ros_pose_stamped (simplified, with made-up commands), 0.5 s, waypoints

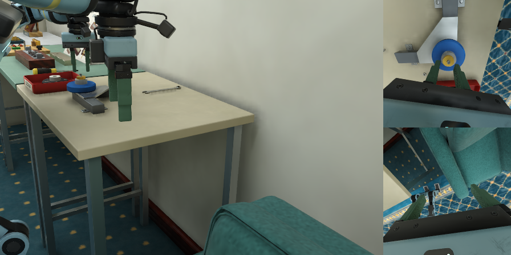R 394 -392 186, 0 0 -100, 0 -100 0, 110. L 362 305 113, 0 0 -100, -100 0 0, 33. Base. Camera 304 -1033 380, 31 88 -35, 95 -32 3
right_pose: {position: {x: 0.3935, y: -0.3917, z: 0.1856}, orientation: {x: -1.000, y: 0.000, z: 0.000, w: 0.000}}
right_gripper: {position: 0.1100}
left_pose: {position: {x: 0.3615, y: 0.3052, z: 0.1134}, orientation: {x: -0.708, y: 0.706, z: 0.003, w: 0.001}}
left_gripper: {position: 0.0333}
base: {forward: 0.0000, left: 0.0000, turn_left: 0.000}

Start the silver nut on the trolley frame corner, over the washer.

right_pose: {position: {x: 0.3935, y: -0.3915, z: 0.1857}, orientation: {x: -1.000, y: 0.000, z: 0.000, w: 0.000}}
left_pose: {position: {x: 0.4216, y: 0.3991, z: 0.1193}, orientation: {x: -0.709, y: 0.705, z: 0.003, w: 0.000}}
left_gripper: {position: 0.0259}
base: {forward: 0.0000, left: -0.0001, turn_left: 0.000}
